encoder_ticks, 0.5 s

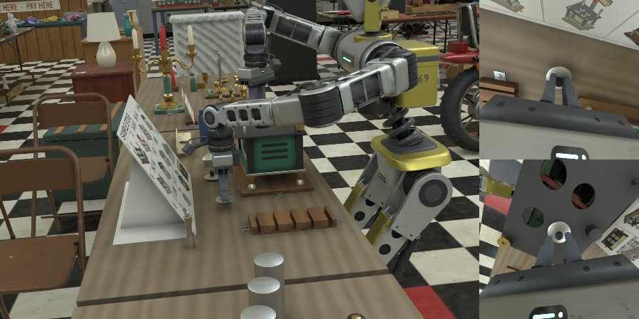R joints 113 24 -99 110 -71 83 128, 365 -44 202, 0 1 -100, 71 70 1, 24. L joints 84 41 -96 87 -95 80 -133, 495 208 42, 0 1 -100, 0 -100 -1, 14. Torso joints 356. Base. Camera 575 1597 596, -9 -94 -32, -99 11 -6
3331,2327,921,3297,1246,2997,3505,24,3001,2509,961,3039,971,2964,536,14,356,0,0,2048

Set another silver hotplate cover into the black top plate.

3328,2508,910,3320,1228,3050,3357,32,3126,2552,1031,3152,1061,3113,600,0,356,0,0,2048
